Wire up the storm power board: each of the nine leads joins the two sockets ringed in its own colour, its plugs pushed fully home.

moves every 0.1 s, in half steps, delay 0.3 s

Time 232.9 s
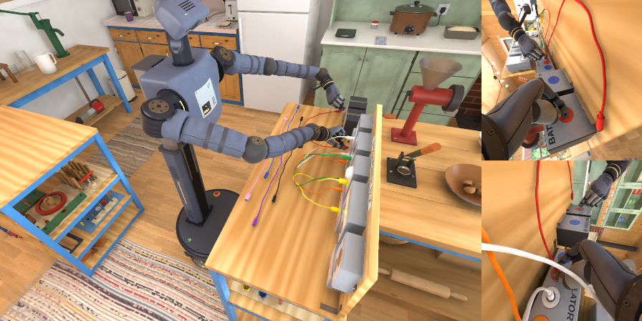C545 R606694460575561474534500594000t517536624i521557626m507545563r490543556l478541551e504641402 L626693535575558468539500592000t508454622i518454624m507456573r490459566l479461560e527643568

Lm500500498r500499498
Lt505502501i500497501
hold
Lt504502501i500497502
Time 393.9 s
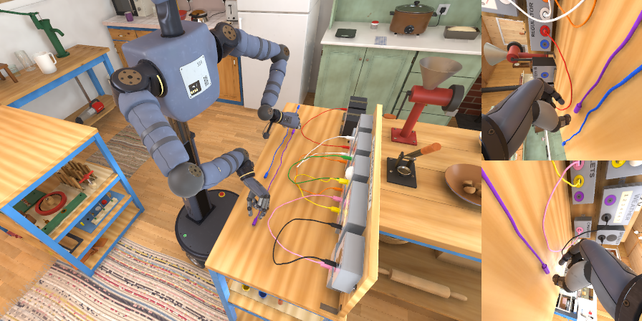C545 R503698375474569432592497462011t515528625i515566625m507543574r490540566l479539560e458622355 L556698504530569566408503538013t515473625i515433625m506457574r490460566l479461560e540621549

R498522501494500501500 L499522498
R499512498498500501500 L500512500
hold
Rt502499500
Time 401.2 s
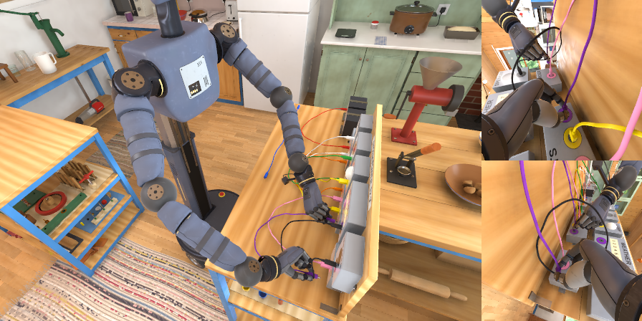C545 R541694319576558469537500593001t514535625i516558626m507545564r490543556l478541551e439629348 L566694366573559466542500591000t515463624i516441626m507455562r490457556l478458551e535638479

L509500499t501480493i503520492
Lt501478491i504522490
Lt501476490i505524489
Lt502472487i506528486
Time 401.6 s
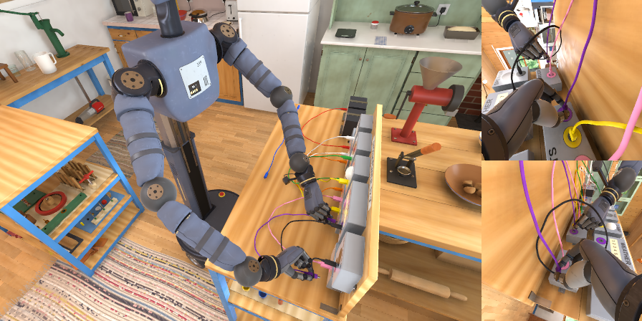C545 R541694320576558469537500593001t514535625i516558626m507545564r490543556l478541551e439629348 L567694366573559465542500591000t516463624i516441626m507455562r490457556l478458551e535638478

L512500500t502471486i506529486
L513500499
L514500501
L514500501
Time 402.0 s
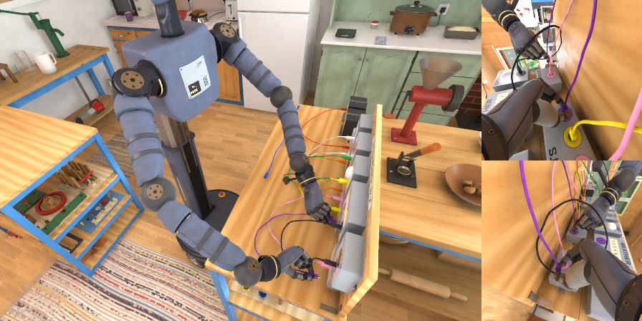C545 R541694320576558469537500593001t514535625i516558626m507545564r490543556l478541551e439629348 L567694366573559465542500591000t516462624i516441625m507455562r490457556l478458551e535638478

hold
hold
L516502500
L521502499
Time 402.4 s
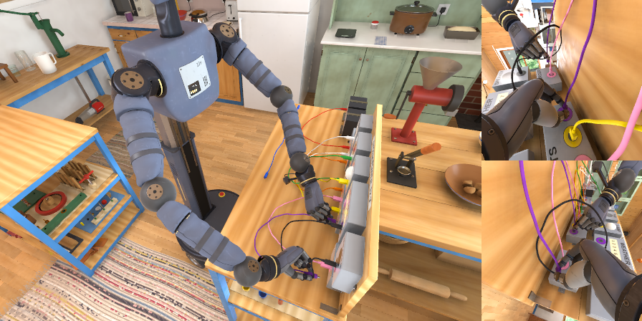C545 R541694320576557469537500593001t515535625i516558626m507545564r490543556l478541551e439629348 L568694366573559465543500590000t516462624i516441625m507455562r490457556l478458551e535637478

L522500498
L525500499t500472487i506530485
hold
hold
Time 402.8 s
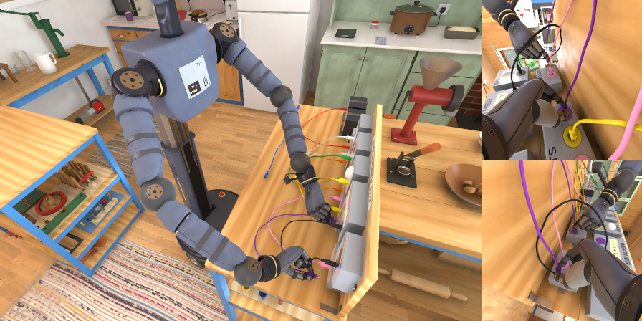C545 R541694320576557469537500593001t515535625i516558626m507545564r490543556l478541551e439629348 L568694366573559465543501590000t516462624i516441625m507455562r490457556l478458551e535637478

hold
L517502501
hold
L512502500
L505500501
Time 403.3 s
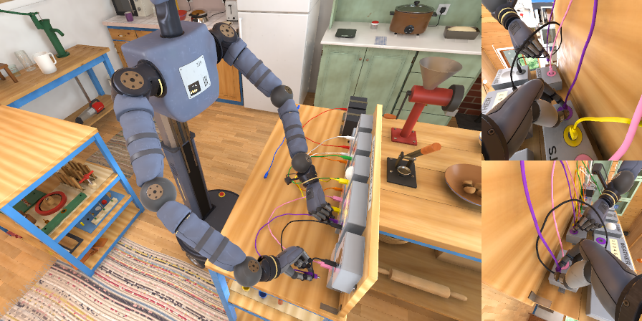C545 R541694320576557469537500593001t515535625i516558626m507545564r490543556l478541551e439629348 L569694366573559465543501590000t516462624i516441625m507455562r490457556l478458551e536636477

L501500502
L497500502
hold
Lt500475489i505527487
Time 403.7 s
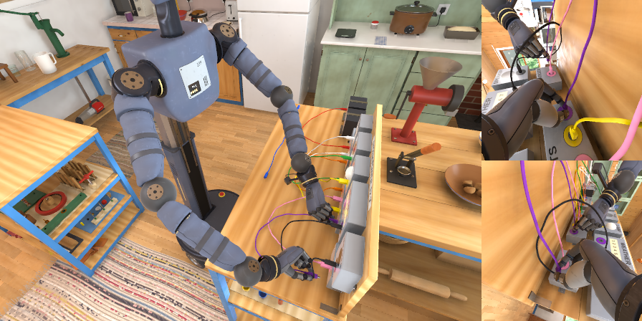C545 R542694319576558469537500593001t514535625i516558626m507545564r490543556l478541551e439629348 L569694366573559465543500590000t515462624i516441625m507455562r490457556l478458551e535637478

Lt500477491i505525489
Lt499481493i503521491
Lt499488496i502514495
L498498501t500496499i501505499
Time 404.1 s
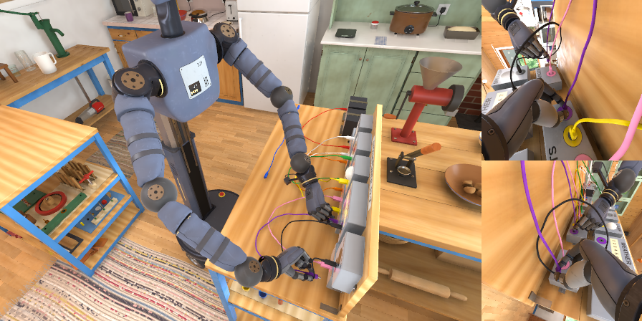C545 R542694319576558469537500593001t514535625i516558626m507545564r490543556l478541551e439629348 L568694366574558466542500591000t514462624i516441625m507455562r490457556l478458551e535637478

Lt501500500i500499500
Lt500501500i500498500
Lt500502499i500497499
Lt500504499i500497499
Lt501508500i500495500m500501505r500502503l500502504
Lt501506500i500497500m500501504r500503504l500501503
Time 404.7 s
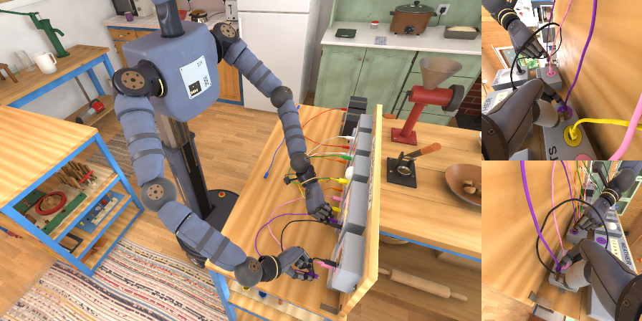C545 R542694319576558469537500593001t514535625i516558626m507545564r490543556l478541551e439629348 L568694366574558466542500591003t514465625i515438626m507455562r490457556l478458551e535637478

Lm500501508r500502506l501502505
Lt500501500m500500505
R497498502 L497498502l500500502
R476494510 L476494510m500500502r500500502l500500502
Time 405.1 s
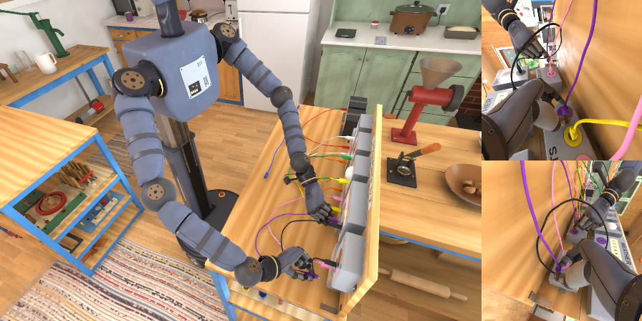C545 R542694319576558469537500593001t514535625i516558626m507545564r490543556l478541551e439629348 L568694366574558466542500591012t515471624i516434625m507456566r490460559l478459554e535637478

R449484519 L450486521m499500502r500500502
R432464527 L430470528m499500502r500500502l500500502
R427442530t501510497i501490497 L425452531m500500502r500500502l500500502
R437426526t501509497i501491497 L429440529i499500500m500500502
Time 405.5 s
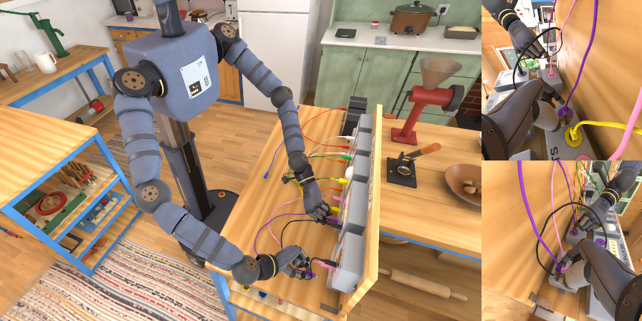C545 R538693321576558469538500593001t515535625i516558626m507545564r490543556l478541551e435629347 L565693367573559466542500591012t515472624i516434625m507457571r490460563l478460557e535638480

R450418525t501510497i501490497 L437432526
R463414532t501511497i502488496m500500499 L441428526e518486517
R476420542t501510498i502490497 L446428530
R503444563t501509498i501491497 L467436546
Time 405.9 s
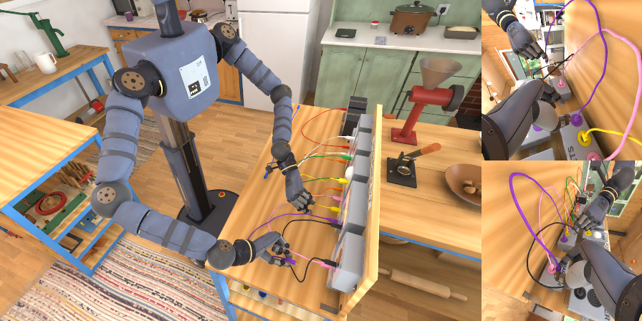C545 R524680326576557469538501593001t515535624i516558626m507545564r490543556l478541551e413621340 L549682373574558465542500591012t515472624i515434625m506457574r490460566l478461559e536641489

R531466582 L494448564499498498500
R547480593 L527466580499496498500
R551484593 L544480585500496500500
R551486593m500500501 L552484586502496499500
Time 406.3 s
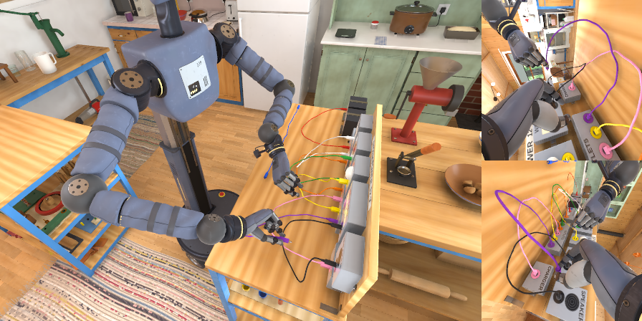C545 R521666337576558469538500593001t514535625i516558626m507545563r490543556l478541551e403610336 L540667382574558466542500591012t515472624i515434625m506457574r490460566l478461559e540638494

R551486588502500499500 L549484582502496499500
R555486584 L556488574500496500500e515462580
R561492571 L567492560500496500500
R570502530t502510497i502490497 L575502527500496500500
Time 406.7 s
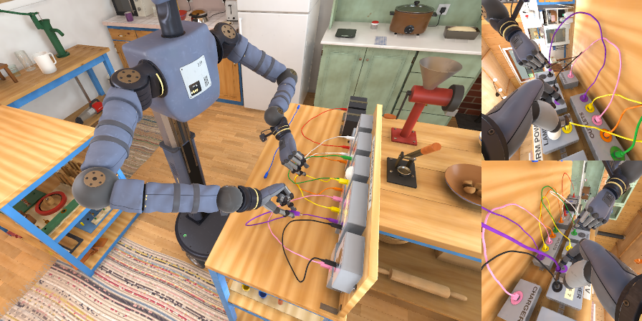C545 R532663357576557469537500593001t514535625i516558626m507545563r490543556l478541551e415603334 L549662400575557468540500592012t515472624i515434625m506457574r490460566l478461559e545634511

R576514494t501509497i501491497m500500499 L576512491
R567518476t502510497i502490497 L565514472
R553516473t501511496i502488496 L552514471
R540512478t501513496i502487495e510568517 L540512481
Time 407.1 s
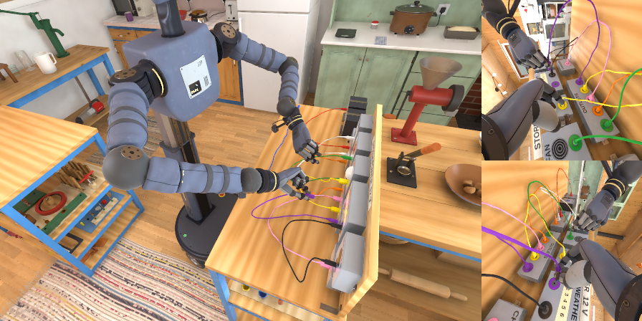C545 R547661368576557469537500593001t515535625i516558626m507545564r490543556l478541551e437590336 L564662410576557469537500593012t515472624i515434625m506457574r490460566l478461559e547627525

R531508489t501511497i501488496 L530508491
R516506495t501510497i501490497 L518504499
Rt501509497i501492497
L499500498
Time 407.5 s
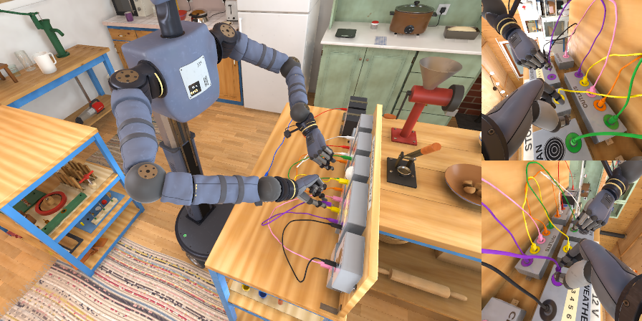C545 R558665363576558470537499593001t514535625i516557626m507545563r490543556l478541551e442605339 L574665404576557470537500593012t515472624i515434625m506457574r490460566l478461559e549625521

hold
Rm499500501
hold
R507498500t502511497i502489497
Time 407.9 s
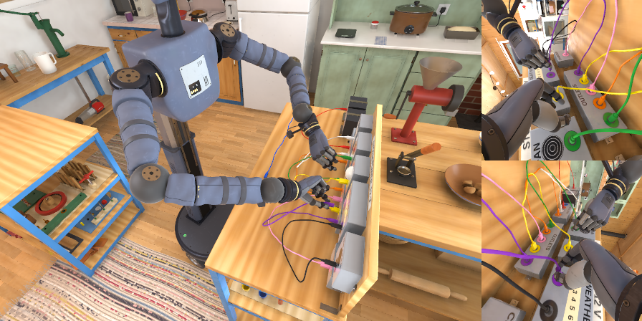C545 R559665363576558470537500593001t514535624i516558626m507545563r490543556l478541551e442608340 L576665404576557470537500593012t515472624i515434625m506457574r490460566l478461559e549625520

R519496496499504503500t502512496i502488496m500500499
R522498494
R519498493501502502500
R513502494
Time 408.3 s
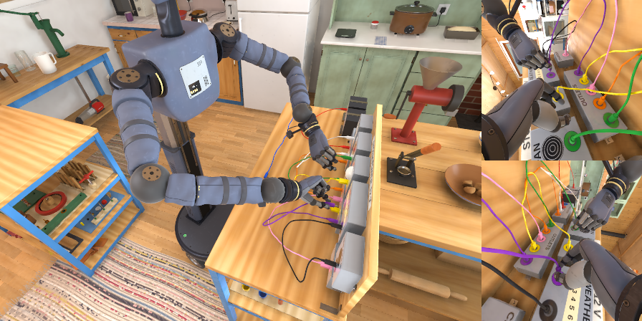C545 R560665363576558469538500593001t514535624i516558626m506545564r490543556l478541551e443608340 L576665404576557470537500593012t515472624i515434625m506457574r490460566l478461559e549625520

R512498493
R511498496
R513500494
R510498494t501513496i502487495
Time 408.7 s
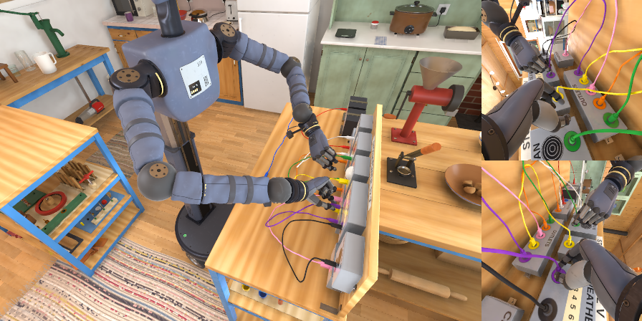C545 R564665361574559468539500592001t514535624i516557626m506545563r490543556l478541551e446608342 L576665404576557470537500593012t515472624i515434625m506457574r490460566l478461559e549625520

Rt501516495i503485494
R506500494t501518494i503483493
Rt501521493i503481492
Rt501523492i503479491
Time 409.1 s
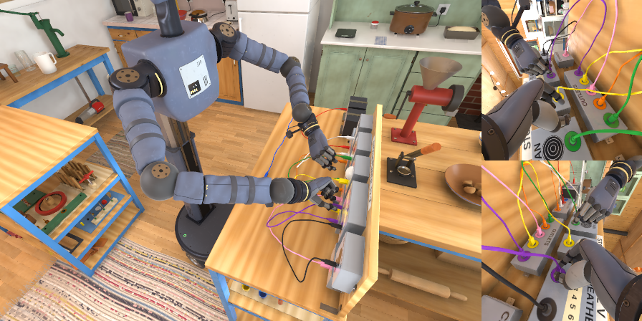C545 R565665361574559469539500592001t515535624i516557625m506545563r490543556l478541551e448610343 L576665404576557470537500593012t515472624i515434625m506457574r490460566l478461559e549625520

Rt502524491i504478490
R507500496t502529488i505473487
R509500495t503530486i505471485
R510500497i504471485
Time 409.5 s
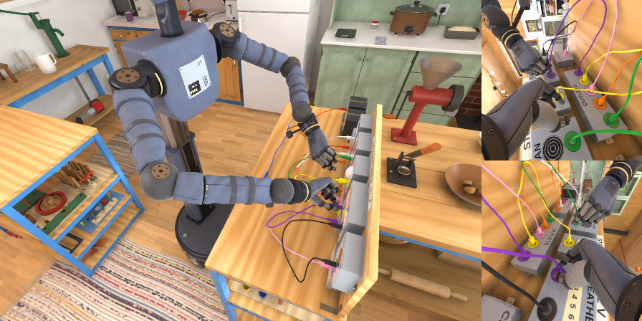C545 R565665361574559469539500592001t515535624i517557625m506545563r490543556l478541551e448610343 L576665404576557470537500593012t515472624i515434625m506457574r490460566l478461559e549625520

R511500496
R512500493
hold
hold
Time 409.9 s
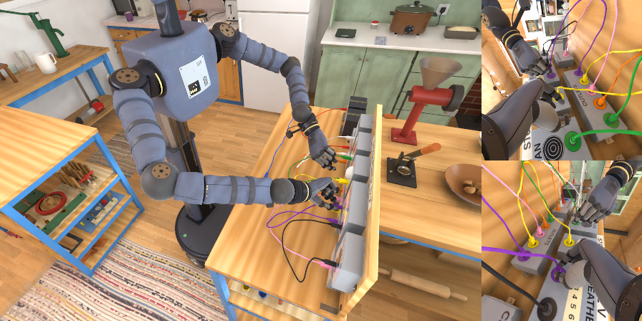C545 R565665360574559469539500592000t515536624i516557625m506545563r490543556l478541551e448610343 L575665404576557470537500593012t515472624i515434625m506457574r490460566l478461559e549625520

hold
hold
R512498493
R515496491
R517496490
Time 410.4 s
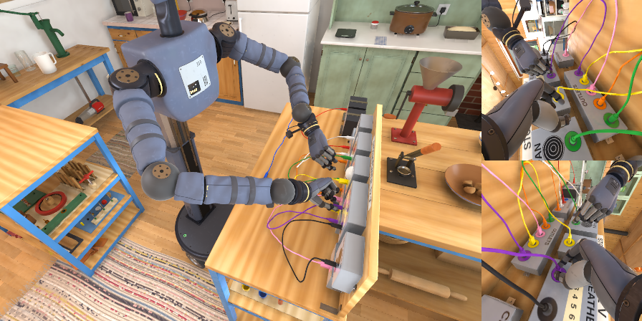C545 R566665360574559469539500592000t516536624i517557625m506545563r490543556l478541551e448610343 L575665404576557470537500593012t515472624i515434625m506457574r490460566l478461559e549625520

R519498489
R519500489
hold
hold
hold
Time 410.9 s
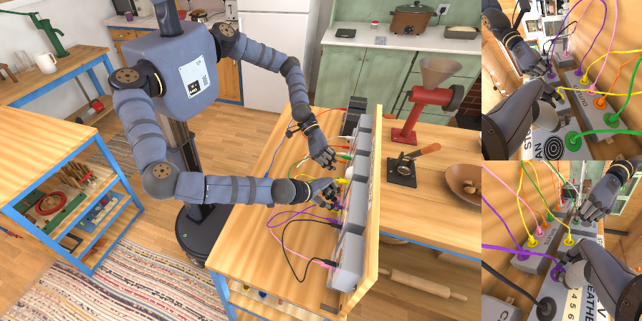C545 R566665360574559469539500592000t516536624i517557625m506545563r490543556l478541551e449611344 L575665405576557470537500593012t515472624i515434625m506457574r490460566l478461559e549625520

R509500495
R503500498
R500500500
R497500502
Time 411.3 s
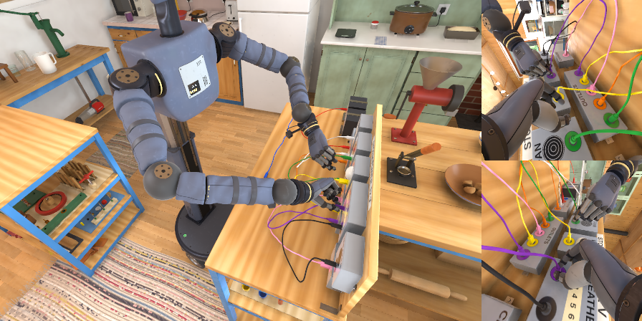C545 R567665360574559469539500592000t516536624i517557625m506545563r490543556l478541551e449611344 L575665405576557470537500593012t515472624i515434625m506457574r490460566l478461559e549625520

hold
Rt502526489i505473487
Rt501518493i503481492l500501499
R498498501t500514496i502486495
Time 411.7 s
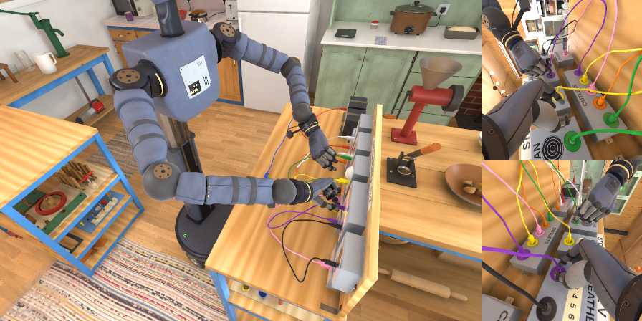C545 R566665360574559469539500592000t515536624i517557625m506545563r490543556l478541551e448610343 L576665404576557470537500593012t515472624i515434625m506457574r490460566l478461559e549625520

Rt500511497i501489496
Rt500504499i499495499l500499501
Rt501500500i499500500
Rt501499500i500502500
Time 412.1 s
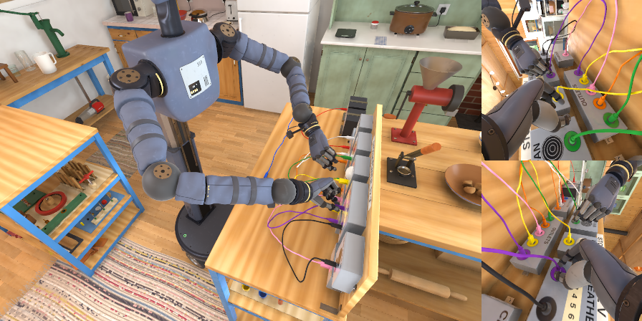C545 R566665360574559468539500592001t515535624i518557626m506545563r490543556l478542550e448610343 L576665404576557470537500593012t515472624i515434625m506457574r490460566l478461559e549625520

Rt500498499i499503499
Rt500497499i499504499
Rt500494500i499506500m500499505r500498504l501500501
Rt500495500m500499504r500499503l501498505
Rm500499508r500498507l501499504
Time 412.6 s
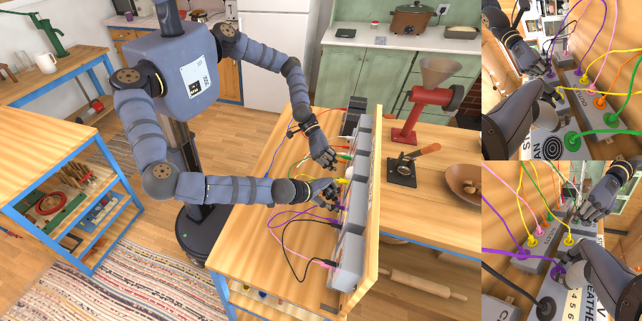C545 R566665360574559468539500592004t515533625i516560626m506545563r490543556l478541551e448610343 L576665404576557470537500593012t515472624i515434625m506457574r490460566l478461559e549625520

Rt501500500r500500504
R497500502m500501504r500500504l500500502 L495498503
R477494509m500500502r500500502 L474494511
R459488520m500500502r500500502l500500502 L455488522
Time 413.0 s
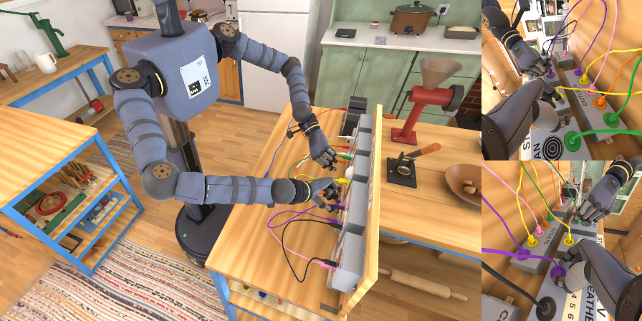C545 R566665360574559468539500592012t514527624i515566626m506543568r490541560l478540555e448610343 L576665404576557470537500593012t515472624i515434625m506457574r490460566l478461559e549625520

R455490527500506500500m500500502 L459490532498496501500
R465496531503510501500r500499501l500500502 L474494539499490503500
R471498525504512500500m500500501r500499501 L485500542499488503500
R473504521504516502500 L492502545499488503500
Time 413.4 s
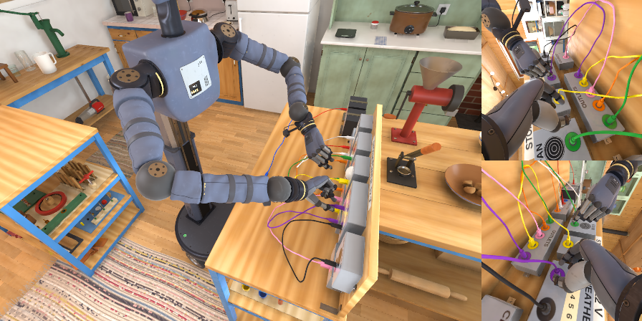C545 R562664362574559468539500592011t515528624i515566626m506543572r490541564l478540557e445605341 L571664407576557470537500593012t515472624i515434625m506457574r490460566l478461559e548626522

R476508522504522502500l501499501e545428529 L503508563498482504500
R479510527505528501500e546452533 L514512582497474507500e480496561
R479514531507532503500e545474532 L522514592495468508500e478492564
R485514533507534503500e537490527 L525514592497468507500
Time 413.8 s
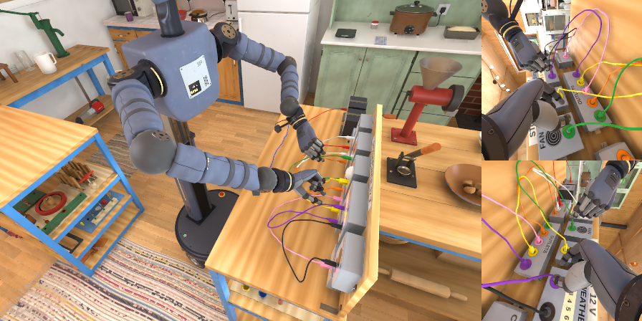C545 R555663368571560463547497588011t515528624i515566626m507543574r490540566l478540559e453582342 L567664416577559475530501595012t515472624i515434625m506457574r490460566l478461559e545628529

R487516533507534503500e532504523 L527516591498468508500
R486518532507532503500e526518517 L529516590498468508500
R486516532507532503500e522528513 L526516589497468507500
R486514532507532503500e519534512 L523516589497470507500
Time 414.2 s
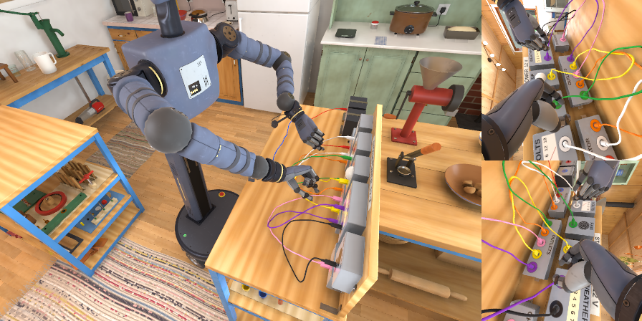C545 R550666374561562451566494575011t515528624i515566626m507543574r490540566l479539560e461576348 L571667435578562490509505599012t515472624i515434625m506457574r490460566l478461559e541626543

R487514533507532500500e520544514 L522514583497472507500
R489514532507532500500e518546510 L522512575497474507500
R491514531508532502500e515554514 L519510563499478505500
R489514528507530503500e514554515 L515510549500482504500
